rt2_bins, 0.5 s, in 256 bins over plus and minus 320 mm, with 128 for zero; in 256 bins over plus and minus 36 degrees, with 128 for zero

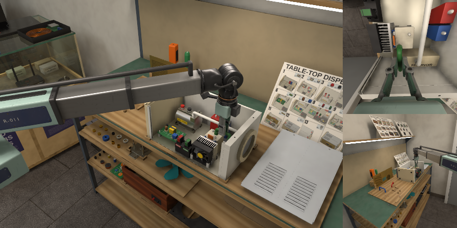R 698 -559 151, 0 0 -100, 100 0 0, 10. Base. Camera -33 -926 829, 61 52 -60, 63 -77 -2

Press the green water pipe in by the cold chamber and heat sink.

0 128 128 127 128 128 128 254 128 128 128
